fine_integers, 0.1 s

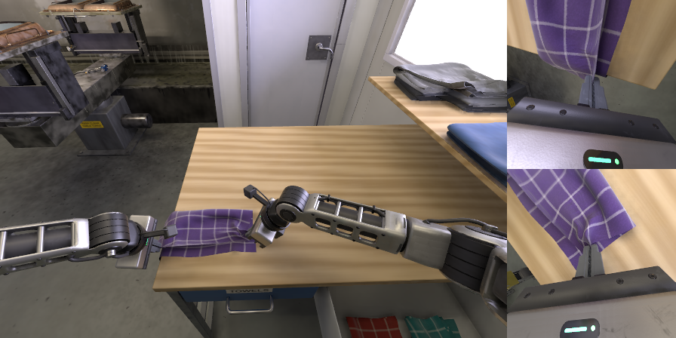R 439 7 818, 19 43 -88, 92 -40 0, 2. L 398 262 819, 34 1 -94, -94 3 -34, 2. Base. Head 0 43. Camera 123 0 1361, 73 0 -68, 0 -100 0
43850,669,81831,-23516,-15416,-5899,207,39798,26240,81864,-19908,20565,-3440,182,0,0,0,-17,7504

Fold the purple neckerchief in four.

43597,673,81627,-23518,-15416,-5889,1707,39758,26249,81868,-19901,20564,-3443,35,-2,2,1,-21,7507
